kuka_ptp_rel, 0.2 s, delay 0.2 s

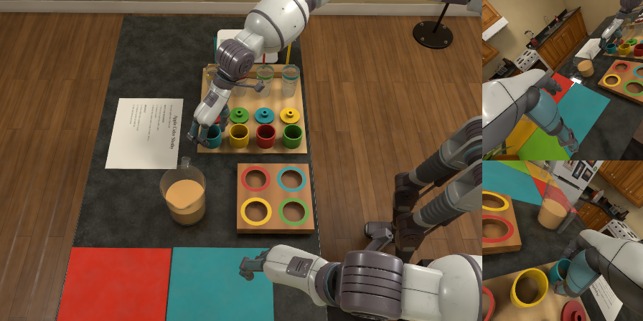R joints 95 13 -100 65 92 -42 0, 834 134 52, 1 0 -100, 62 78 1, 53, tips 22 20 153, 30 93 154, 6 95 154. L joints -4 100 18 89 111 -61 -18, 598 639 297, -1 -1 -100, -95 32 0, 119, tips 21 14 152, 30 -130 154, 6 -130 154. Torso joints 566. Base. Camera 660 901 1125, 6 -54 -84, -99 -12 1

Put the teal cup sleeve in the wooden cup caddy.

R: PTP_REL {A1 2.39, A2 0.68, A3 -0.75, A4 2.68, A5 0.39, A6 -0.67, A7 2.37}
R: GRIP(37.8)
L: PTP_REL {A1 0.06, A2 -0.10, A3 -0.07, A4 0.09, A5 -0.12, A6 -0.05, A7 0.06}
